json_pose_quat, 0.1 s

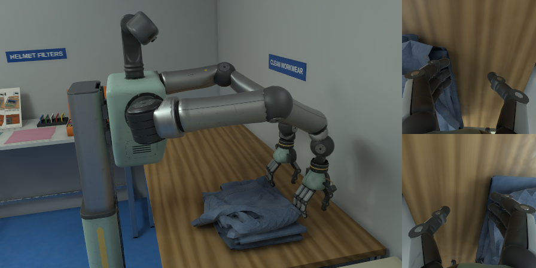R 615 -210 885, -8 1 -100, -99 -14 8, 75, tips 0 -47 145, 23 48 146, 0 46 146, -23 47 146. L 610 30 884, -7 0 -100, 99 -14 -7, 72, tips 0 46 145, 23 -45 147, 0 -44 146, -23 -44 146. Base. Camera 16 -1238 1558, 19 93 -32, 98 -22 -5
{"right": {"position": [0.615, -0.210, 0.885], "rotation": [0.024, 0.754, -0.656, -0.033], "gripper": 0.075, "thumb": [0.000, -0.047, 0.145], "index": [0.023, 0.048, 0.146], "middle": [0.000, 0.046, 0.146], "ring": [-0.023, 0.047, 0.146]}, "left": {"position": [0.610, 0.030, 0.884], "rotation": [0.025, -0.753, -0.657, 0.025], "gripper": 0.072, "thumb": [0.000, 0.046, 0.145], "index": [0.023, -0.045, 0.147], "middle": [0.000, -0.044, 0.146], "ring": [-0.023, -0.044, 0.146]}, "base": [0.000, 0.000, 0.000]}

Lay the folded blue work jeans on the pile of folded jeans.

{"right": {"position": [0.616, -0.212, 0.894], "rotation": [0.020, 0.754, -0.656, -0.029], "gripper": 0.078, "thumb": [0.000, -0.049, 0.145], "middle": [0.000, 0.047, 0.146], "ring": [-0.023, 0.046, 0.146]}, "left": {"position": [0.613, 0.033, 0.893], "rotation": [0.023, -0.753, -0.657, 0.022], "gripper": 0.075, "thumb": [0.000, 0.048, 0.145], "index": [0.023, -0.046, 0.147], "middle": [0.000, -0.046, 0.146], "ring": [-0.023, -0.047, 0.146]}}
